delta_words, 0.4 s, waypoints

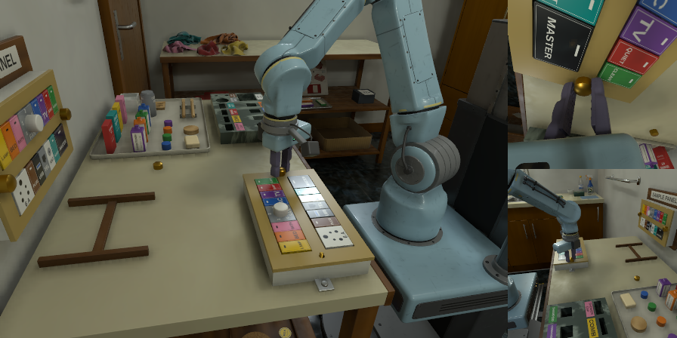R 54 337 607, 0 100 0, -71 0 -71, 21. Camera 388, 1 48 87, 100 -2 0

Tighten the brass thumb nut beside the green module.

R left 3 away 7 cw 45 close 5
